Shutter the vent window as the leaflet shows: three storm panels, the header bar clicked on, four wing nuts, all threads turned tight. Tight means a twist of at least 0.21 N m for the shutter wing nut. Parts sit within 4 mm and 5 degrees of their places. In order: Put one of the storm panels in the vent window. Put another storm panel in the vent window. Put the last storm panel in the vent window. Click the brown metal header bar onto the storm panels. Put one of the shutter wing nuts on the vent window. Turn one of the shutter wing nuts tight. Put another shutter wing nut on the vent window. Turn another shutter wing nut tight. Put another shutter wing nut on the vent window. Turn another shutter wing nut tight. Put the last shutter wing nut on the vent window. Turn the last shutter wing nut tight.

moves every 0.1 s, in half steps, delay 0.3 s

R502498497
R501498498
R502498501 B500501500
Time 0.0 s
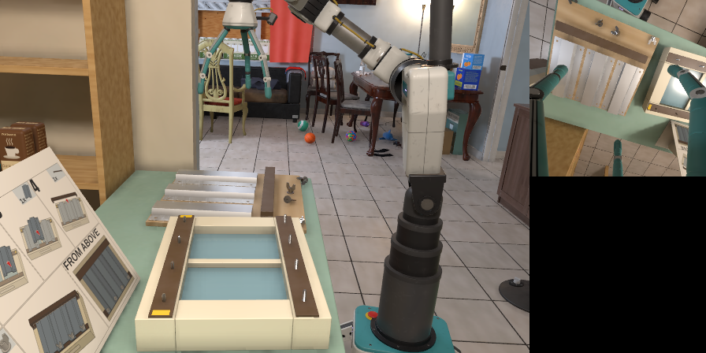C519 R485539530500600500480500402175t500404700i583548700m417548700e532483607

R502498504 B500502500
R501498506 B499504500
R503498507 B499505500
R503498509 B499506500
R504498512 B499506500
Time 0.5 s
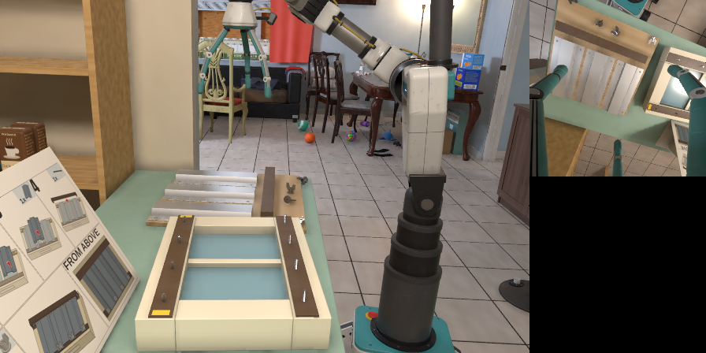C519 R484539530500600499480499402175t500404700i583548700m417548700e532483607

R502500518 B499507500
R504498519 B499508500
R502498523 B498510500
R501498524 B498511500
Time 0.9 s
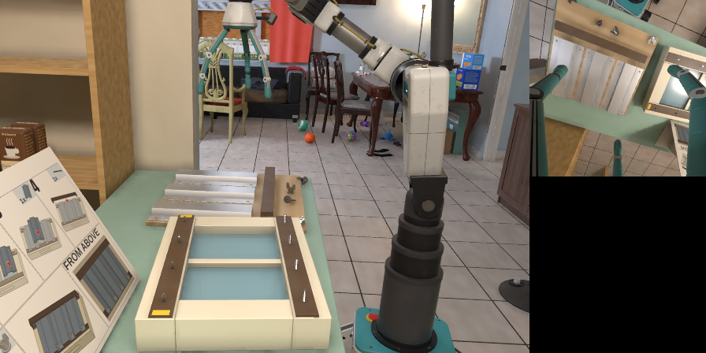C519 R485539530500600500480500402175t500404700i583548700m417548700e532483607

R502498525 B498511500
R503498528 B498512500
R503500533 B498513500
R503498535 B498514500
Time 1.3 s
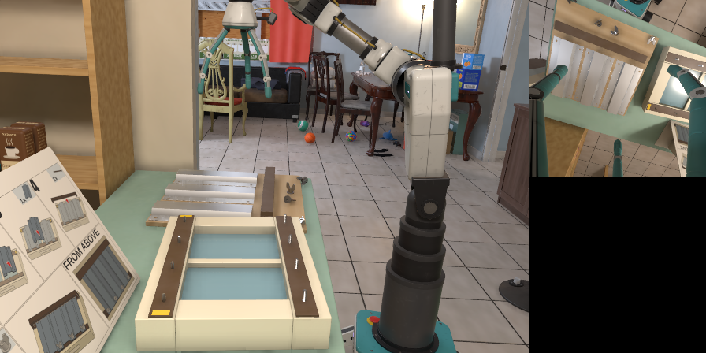C519 R485539529500600499480500402175t500404700i583548700m417548700e532484606

R503498535e510502535 B497514500
R504498538e514500538 B497515500
R504498541 B497515500
R504498541 B498516500
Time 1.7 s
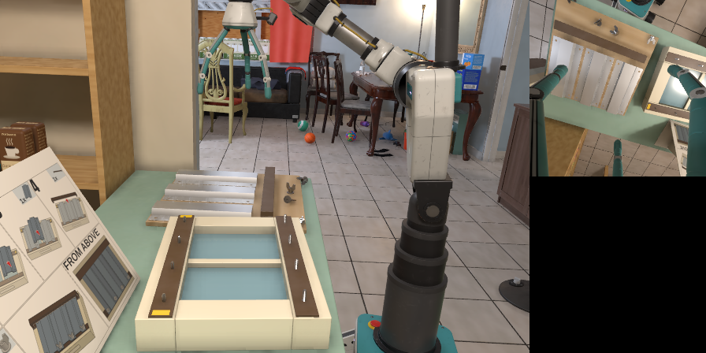C519 R484539529500600499480499402175t500404700i583548700m417548700e533484605

R503498543 B497517500
R503498543 B497517500
R503498543 B497517500
R504498545 B497518500
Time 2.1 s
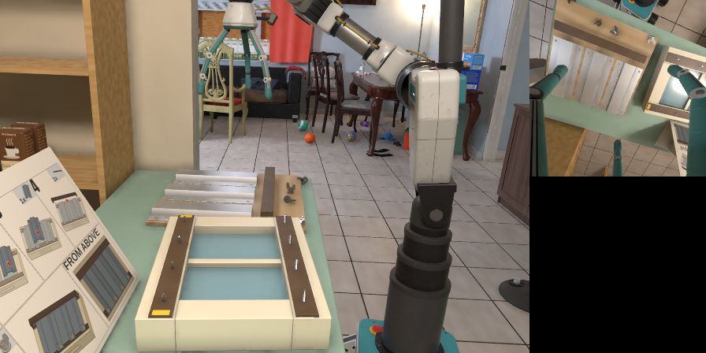C519 R485539529500600499480499402175t500404700i583548700m417548700e535484604

R502498549 B497518499
R504498545 B497518499
R505498547 B497518500
R504498548e518506538 B497518500
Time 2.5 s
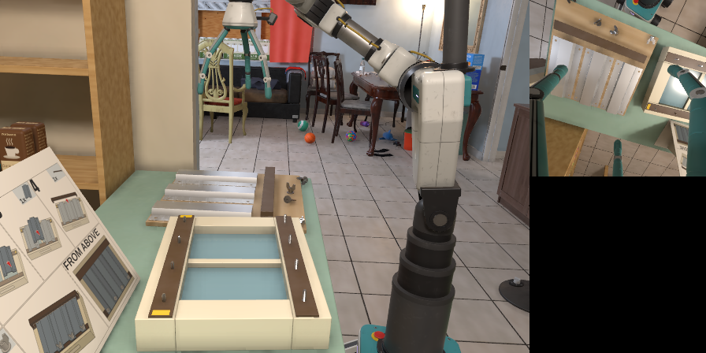C519 R485539529500600499480499402175t500404700i583548700m417548700e537485602

R503498547 B497518500
R503498547 B497517500
R504498545 B497517500
R504498545 B497517500
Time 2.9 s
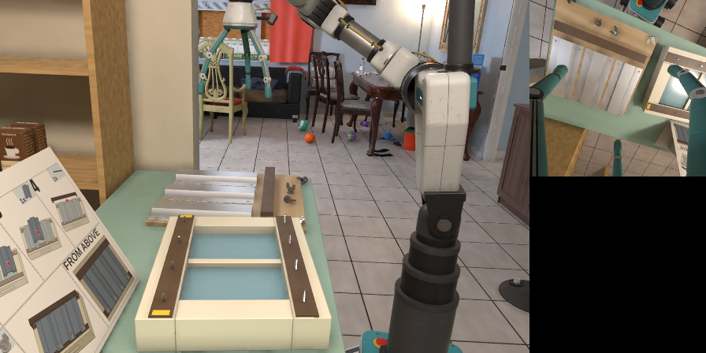C519 R485539529500600499480499402175t500404700i583548700m417548700e539486600

R504498545 B498517500
R503498543 B498516500
R504498541 B497516500
R504498541 B497515500
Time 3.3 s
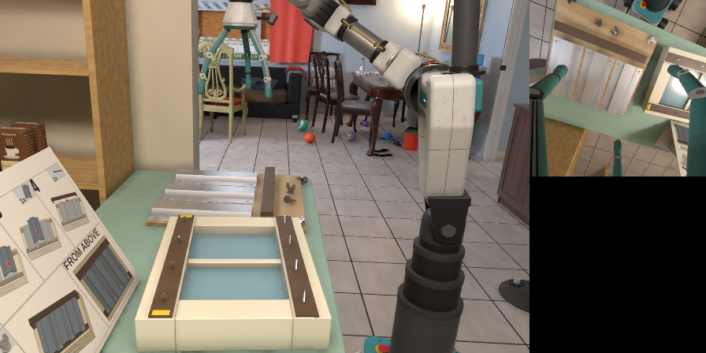C519 R485539530500600499480499402175t500404700i583548700m417548700e541488598

R505496539e517506528 B498515500
R502498537e517504525 B498514500
R502498537 B497513500
R504498531 B498512500
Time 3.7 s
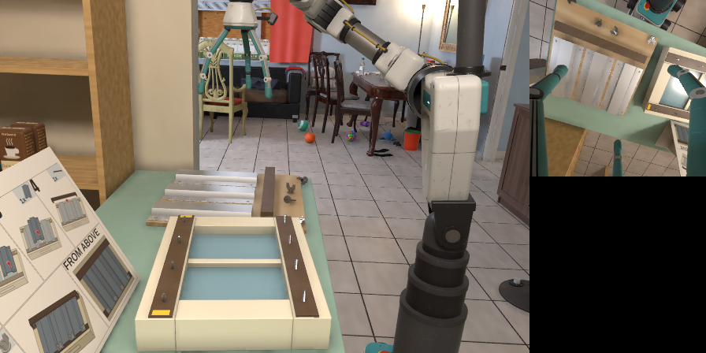C519 R485539530500600499480499402175t500404700i583548700m417548700e543489596

R505498532 B498512500
R502500530 B498511500
R502498525 B498510500
R505496522 B499509500
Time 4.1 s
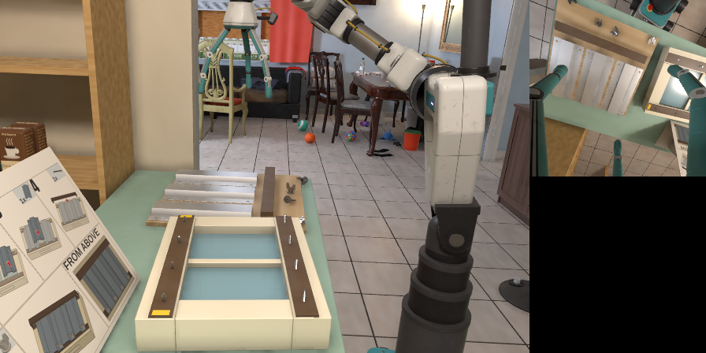C519 R485539530500600499480499402175t500404700i583548700m417548700e546490595

R503498521 B499508500
R502498518 B499507500
R502498516 B499506500
R502498511 B499505500
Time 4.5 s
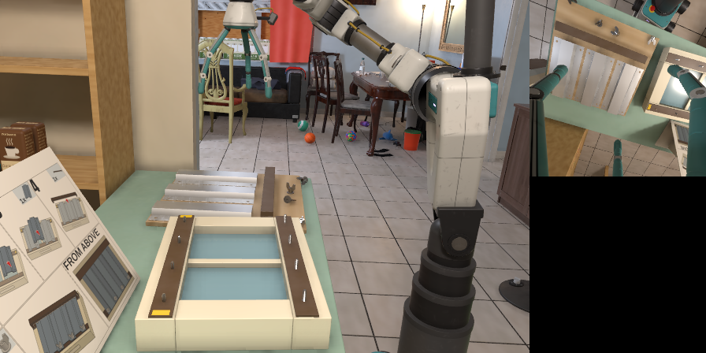C519 R485539530500600499480499402175t500404700i583548700m417548700e547491593

R502498508 B499504500
R503498507
hold
hold
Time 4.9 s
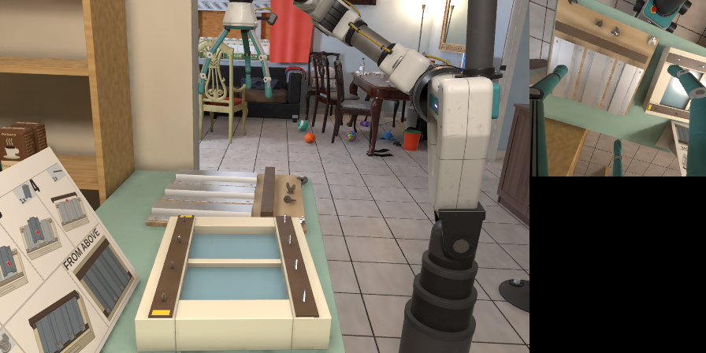C519 R485539531500600499480500402175t500404700i583548700m417548700e548491592

hold
hold
hold
R504516498503484499500t500504500i496498500m504498500
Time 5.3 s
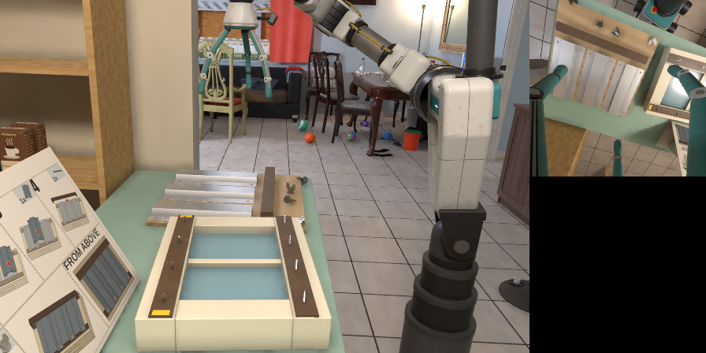C519 R485539531500600499480500402175t500404700i583548700m417548700e548491593

R506540499504466501500t500510500i492495500m508495500
R506582502508432498500t500504501i495497502m505497502
R508618503511402498500t500517504i479488505m521488505e480570523
R511648505513378494500t500503499i498499499m502499499e476588525
R514664504515366491500t500500498i502501497m498501497e477590524
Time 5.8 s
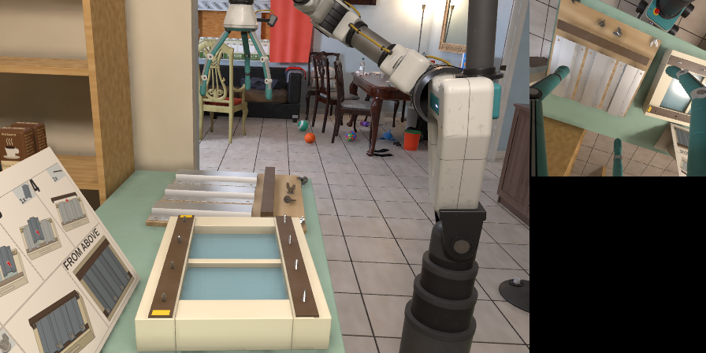C519 R485542531500600501489501401165t500411700i577544700m423544700e547494594

R514672504515360488500t500495498i506504497m494504497e478594519
R514674504517358485500t500516502i480489502m520489502
R514670504516360482500t500501500i499500500m501500500
R514662504515366481500i505503499m495503499
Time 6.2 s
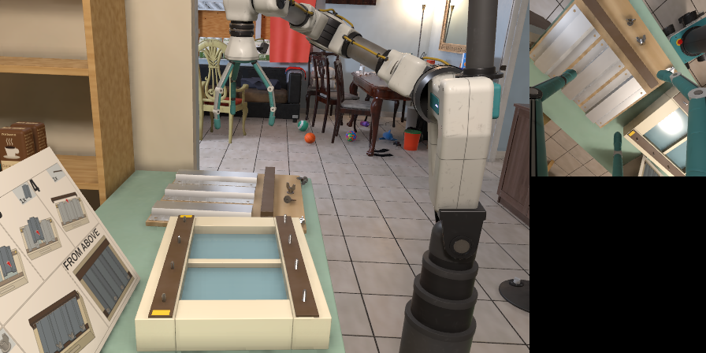C519 R486564533501600508548507413156t500415700i573542700m427542700e544507597

R512636503512388482500
R509602501510414485500
R507562500507446490500
hold
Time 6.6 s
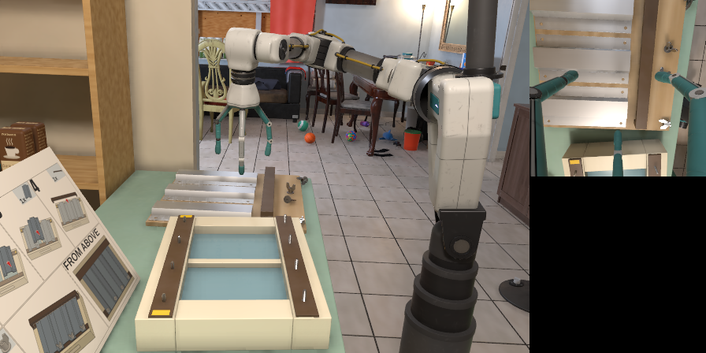C519 R488590535501599517594505467152t500417700i571541700m429541700e540521597

hold
hold
hold
hold
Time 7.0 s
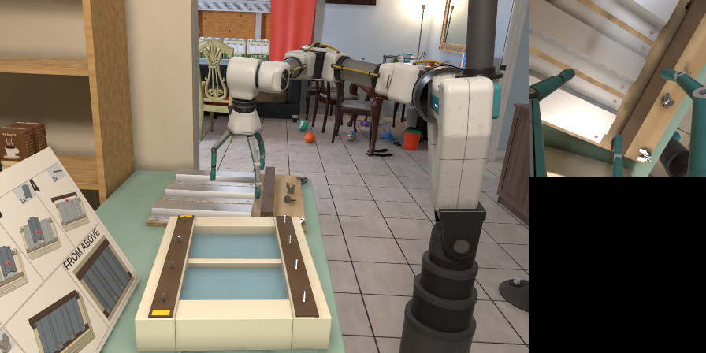C519 R489600535501598521600500497155t500416700i572542700m427542700e539525597

hold
hold
R502496497
R503494495
Re502494501
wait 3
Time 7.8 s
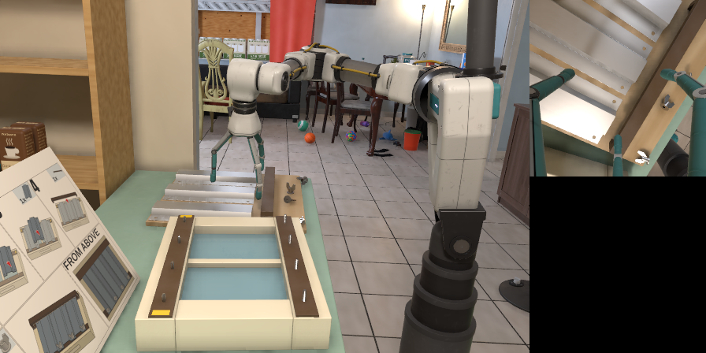C519 R489600535501598521600500497155t500416700i572542700m427542700e539525597

hold
R500514500
R499530502
R498548503
R495556504
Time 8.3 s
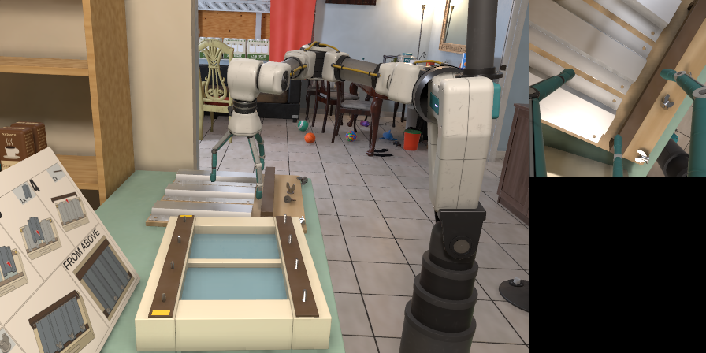C519 R489600535501598521600500497155t500416700i572542700m427542700e539525597

R484550502
R470536502
R452520500
R438510500
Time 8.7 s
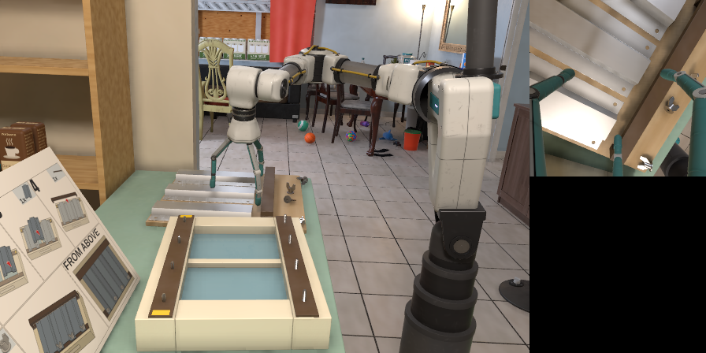C519 R488607536501598521600500497155t500416700i572542700m427542700e538529597

R433502500e477500473
R439496498m500497500
R457484500501502503500
R471472498m500497500
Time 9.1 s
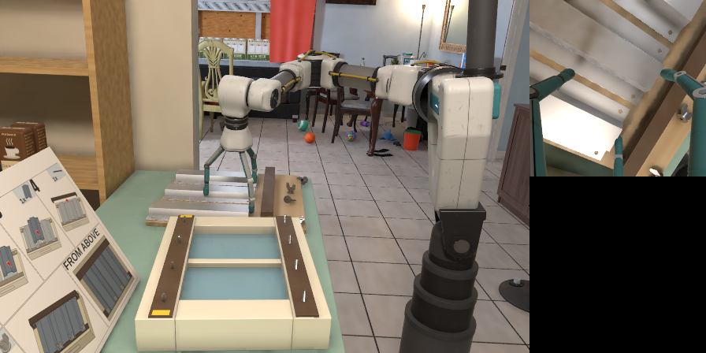C519 R481611536501598521600499498156t500416700i572542700m427544700e535531593

R463466488495502504500
R445468474491500506500m500498500
R416482457485500509500
R394496447482498510500
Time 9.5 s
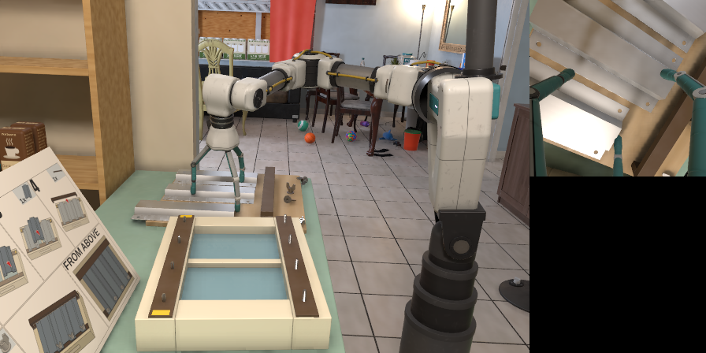C519 R474609537501598521600500497156t500416700i572542700m427543699e533529591

R378508442478498512500m500501500e458522437
R375512440478498512500e458524432
R383512445478500512500e463522435
R400510452481500511500
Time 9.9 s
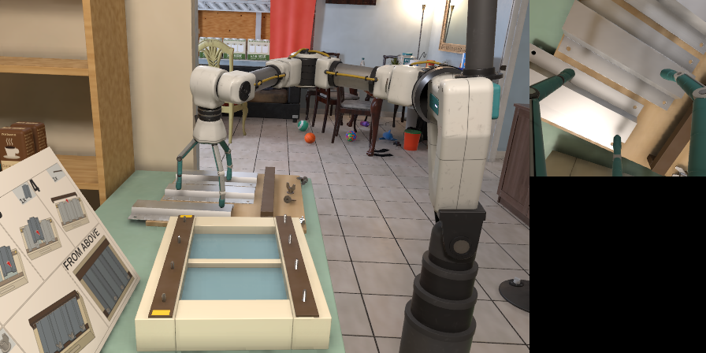C519 R461607530497599513600503497155t500416700i573542700m427541699e528531584

R433508468
R463502480
hold
hold
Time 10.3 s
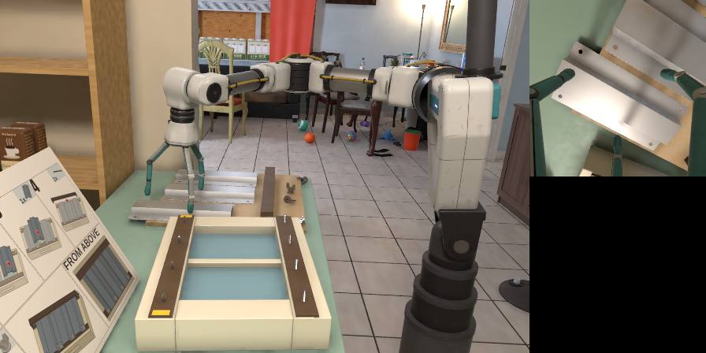C519 R444609522493600502600507497156t500416700i573542700m427542699e523533574

hold
hold
R506506499499500504500
R509516497500500507500
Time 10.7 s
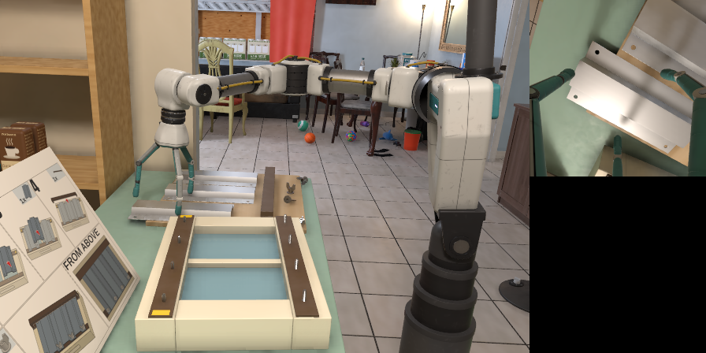C519 R440609520491600500600509497156t500416700i573542700m427542699e522534573

R509526497499500504500
R508530495500500500500
R499526497499500490500
R495518497500500481500t500502500i499499500m503499500
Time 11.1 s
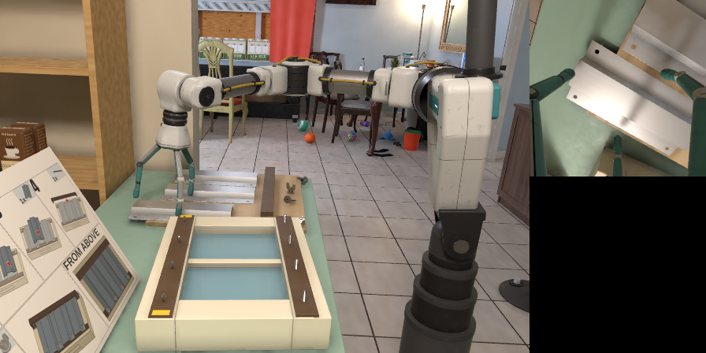C519 R441611520488599500599512497156t500416700i573542700m427542699e523535575

R491510499t500508500i494496500m508496500
R491508499t500512500i491494499m511494500
R494506498500500493500t500513500i491495499m500500501
R494504498t500503501i499500500m503498501
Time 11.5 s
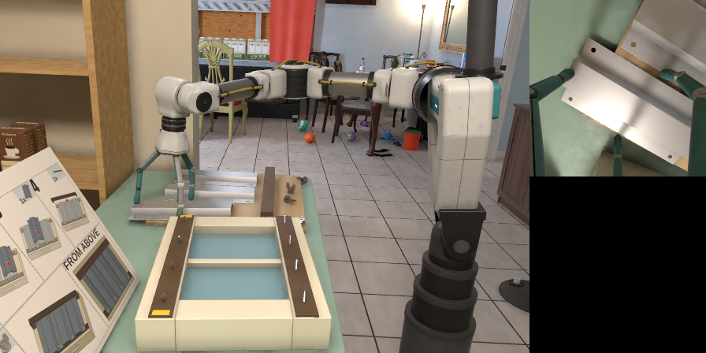C519 R440614520494600500600506496152t500416699i570541700m429541699e521537571

R494504498t500505502i494497502m509495502
R492504497t500507503i490495503m514492502
R493502500
R494502498t500508501i489495501m513494501
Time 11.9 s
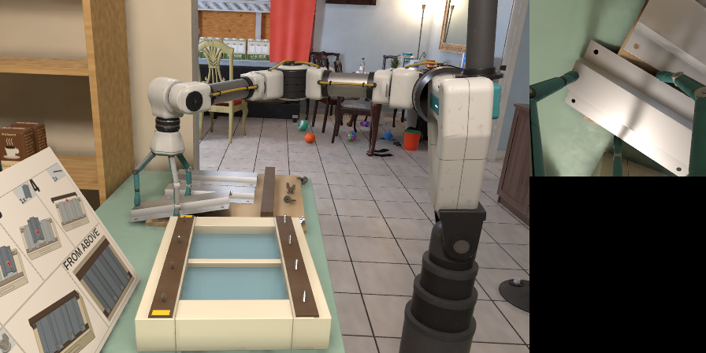C519 R439615520496600500600504497141t500423699i566538699m433538700e520537569

hold
hold
hold
hold
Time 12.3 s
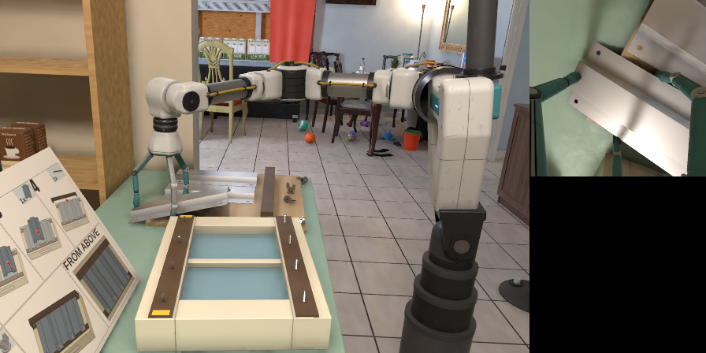C519 R438615520496600500600504496135t500427700i565536700m434536700e520537567

hold
R503496499501500498500
R503488499502500501500t500506500i488495501m513494501
R504476501501500510500
R507460500502500523500
R512448496502500537500e534478572
R520438487501500546500e542476582
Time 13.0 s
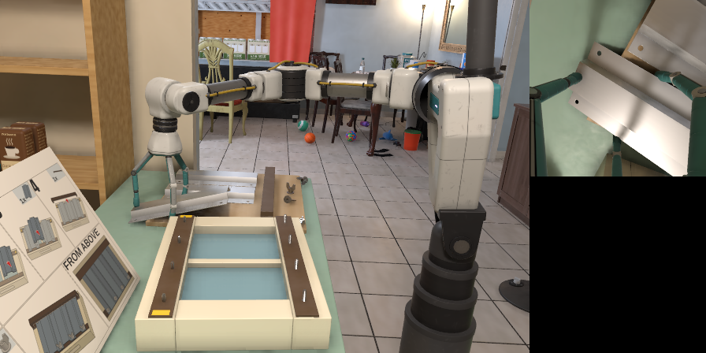C519 R438614520495600500600505496132t500430700i565534700m435535700e520537568

R533434467500498543500
R549434443498496532500
R562432419
R573430399500494507500
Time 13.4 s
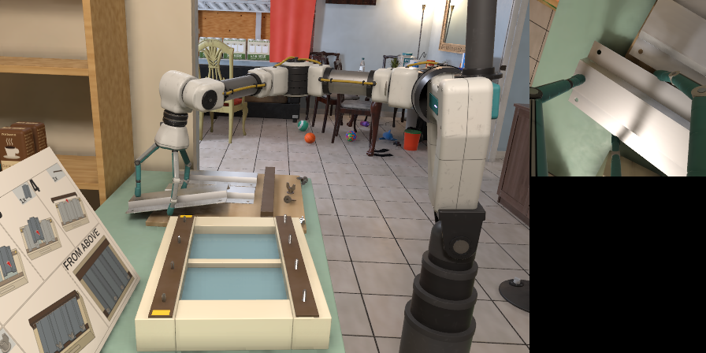C519 R438607520476597501597524496129t500434700i565533700m435533700e526533580

R579436389500494500500
R584446383501494496500
R585462381499494494500e477472451
R586478379500494493500
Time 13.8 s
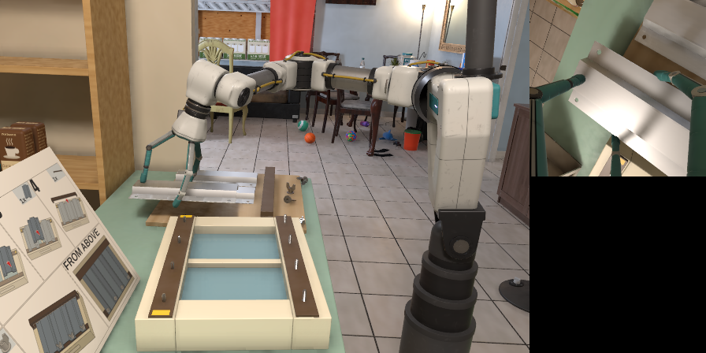C519 R446597508466594500594534498129t500434700i565533700m435533700e526529580

R587492378501492496500
R590504377501492496500
R589512379501494496500
R585514384499494494500
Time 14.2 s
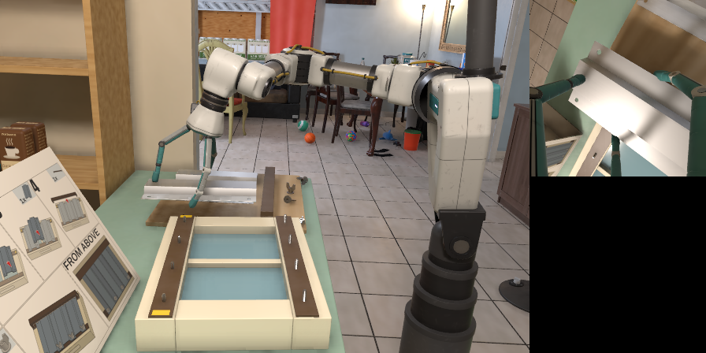C519 R458592490468595499595532501129t500434700i565533700m435533700e522525572

R572512401
R554508425499496494500
R535504454
hold
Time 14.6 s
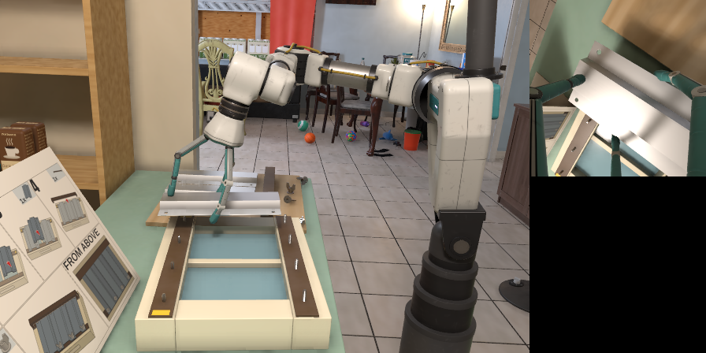C519 R471594472469595498595531505129t500434700i565533700m435533700e518526560

hold
hold
hold
hold
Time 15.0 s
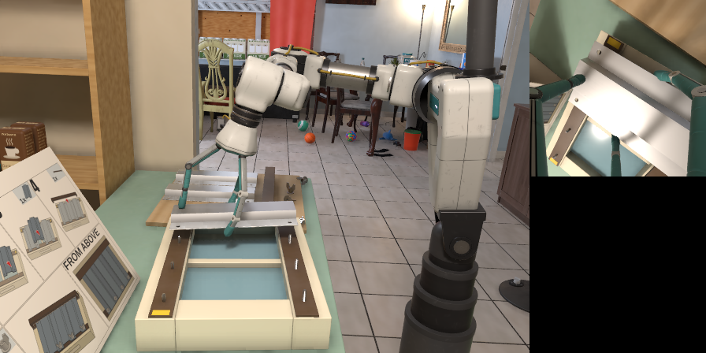C519 R477595465471596497596529506129t500434700i565533700m435533700e517526556

R502502497499500502500
R503508495501502503500
R503514495
R504516493501502503500
R503518495
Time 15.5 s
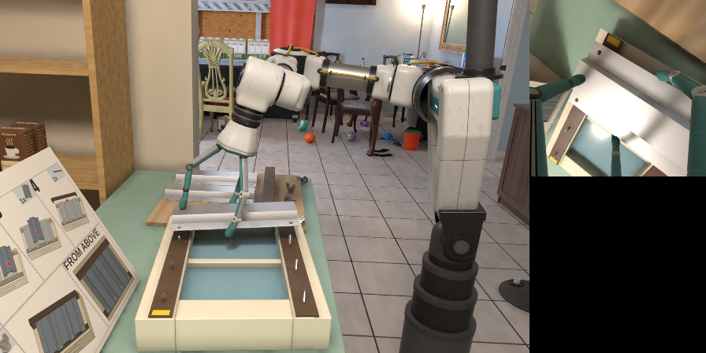C519 R477595465471596497595529505129t500434700i565533700m435533700e517527557

R503518495
R502516497
R502512497
R501508498
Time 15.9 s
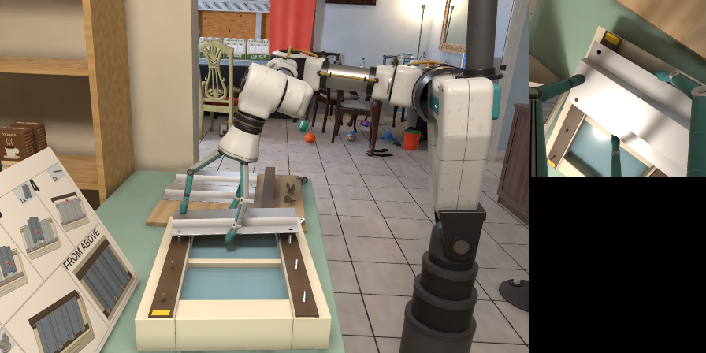C519 R477598464469595497595531505129t500434700i565533700m435533700e516528556

hold
hold
hold
hold
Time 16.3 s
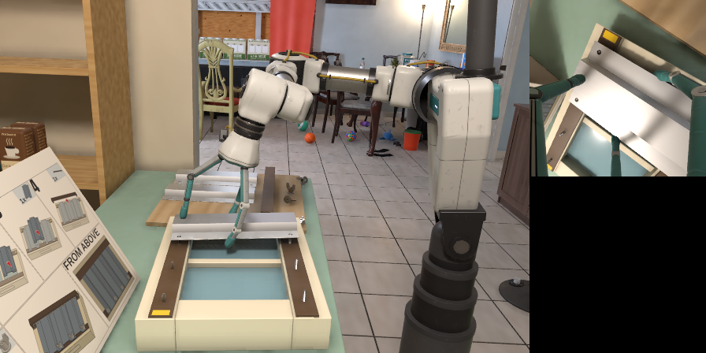C519 R477600464469595497595531505129t500434700i565533700m435533700e516530556

R499498497t500498501i490498502m511498502
R497498498501500496500t500491500i498503501m503503501
R494500498501500491500t500484499i506508500m494508500
R492500497500500488500t500484498i509509499m491509499
R492502497500500488500t500490499i510509499m492508499
R492502497499500490500i509507499m495504500
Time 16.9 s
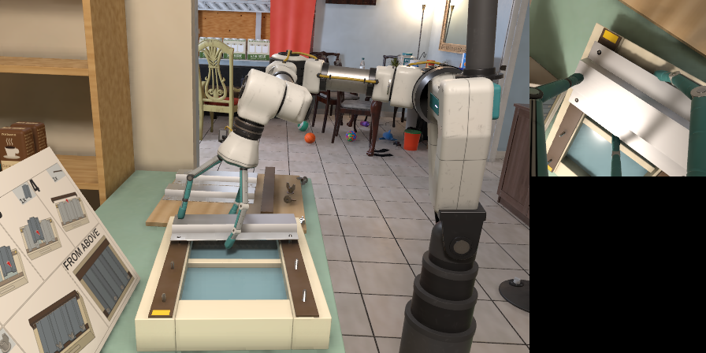C519 R476600464471596498596529505139t500424700i566535700m433537700e516529555

R492502497500500493500i507506498m499501500
R494500498500500493500i505505498m501499500
R494500498
R494498498499500494500i501501500
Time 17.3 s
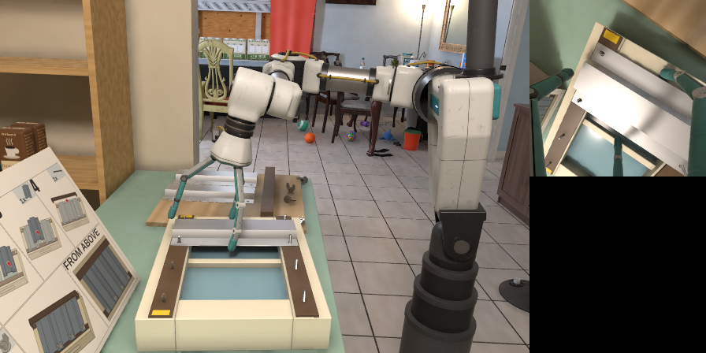C519 R475601464476597498597524505160t500414699i575543700m424544700e516530554

Ri498498501
R497496498i497497501
R499486497501500498500i497497501
R501472498
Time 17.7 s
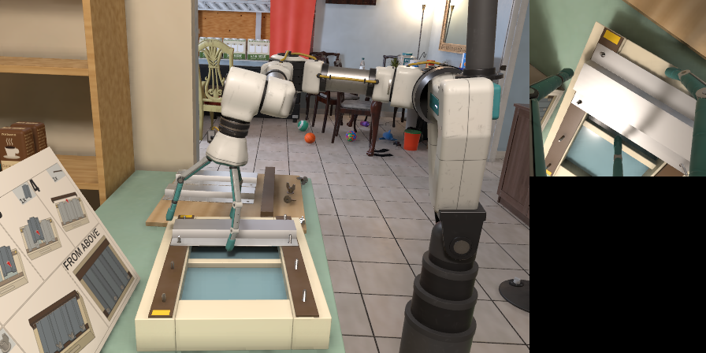C519 R475601464479598498598521505162t500414699i577546699m426543699e516530554

R502454497e503468499
R501440498e503464499
R501442498e503468499
R501452498e503476499
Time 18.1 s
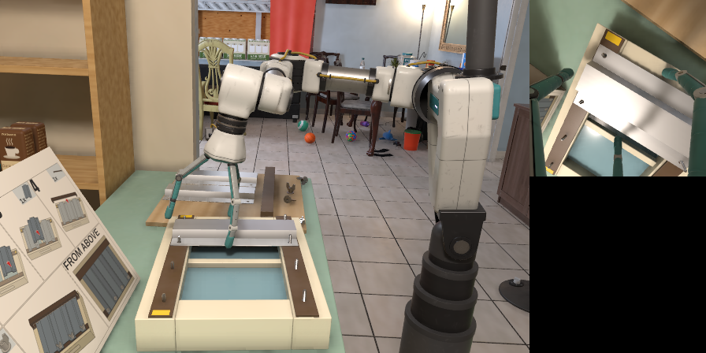C519 R474598464480598498598520505159t500414699i575543700m426543699e516528553

R502470497
R502482497
hold
R501496498
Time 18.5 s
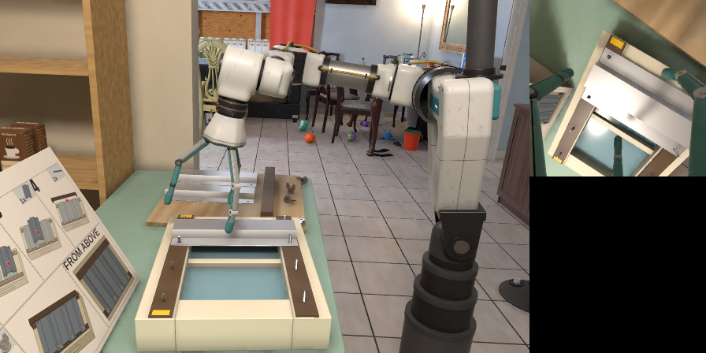C519 R474591464480598498598520505159t500414699i575543700m426543699e516524553

hold
hold
R503502517498500499500t500503501i497498501m503498501
R508504539497502498500t500508501i491495502m509494502
R515510579494502494500t500502501i498499501m502498501
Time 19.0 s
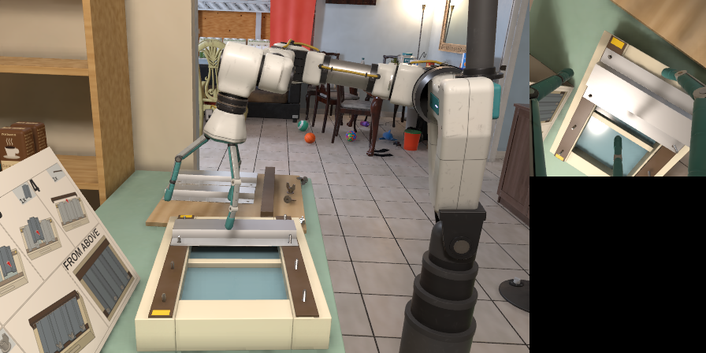C519 R474590464480598498598520505159t500414699i575543700m426543699e516523553

R523514615491502492500t500498499i502501499m498501499
R528520645489504488500t500496499
R531522661487504487500e573532662
R532522667485504486500e585530658
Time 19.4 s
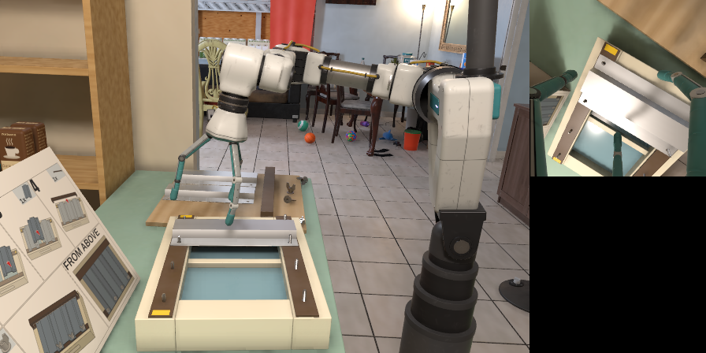C519 R476591473482598496598518503151t500417700i571541701m429540701e519525563

R533524669488504485500
R534524668488504485500
R533522669488504485500
R533522665488504485500
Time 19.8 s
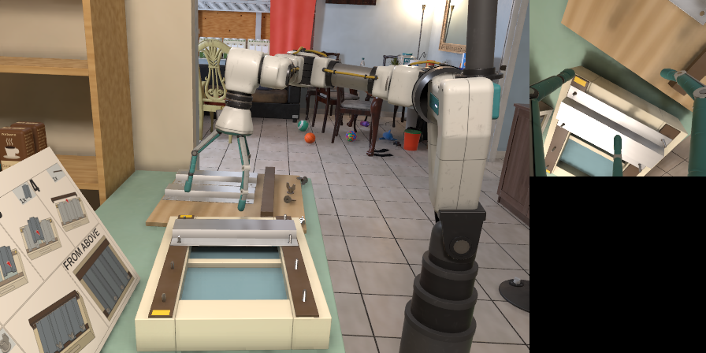C519 R481595498489599489599512500155t500416699i573542700m427542699e531530587

R530520658487504487500e612520599
R526518629490502489500e594512576
R520512597494502491500
R513508556
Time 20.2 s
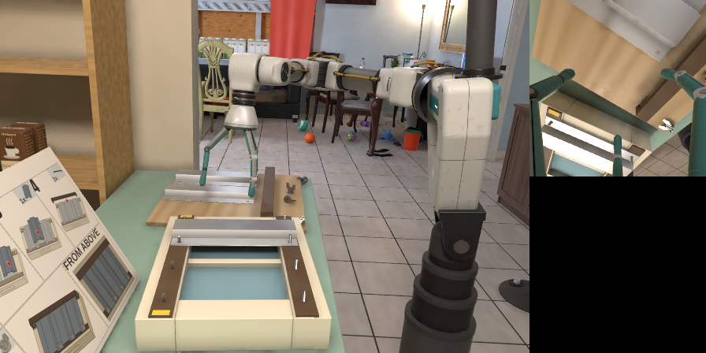C519 R486599523496598482600504498155t500416699i573542700m427542699e547535606

R508504529
hold
hold
R501498498500500500500
